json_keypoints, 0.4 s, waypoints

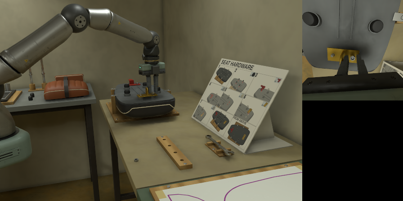R 678 -157 137, 0 0 -100, 93 -36 0, 20. Base. Camera -273 -1050 418, 70 67 -25, 68 -73 -4
{"arm": {"points": [678.9, -157.1, 256.9, 659.8, -149.8, 137.0, 697.0, -164.2, 136.8]}, "base": [0.0, 0.0, 0.000]}

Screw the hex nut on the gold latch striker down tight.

{"arm": {"points": [678.8, -156.8, 252.9, 659.3, -163.0, 133.0, 697.5, -151.0, 132.8]}, "base": [-0.2, 0.2, 0.000]}
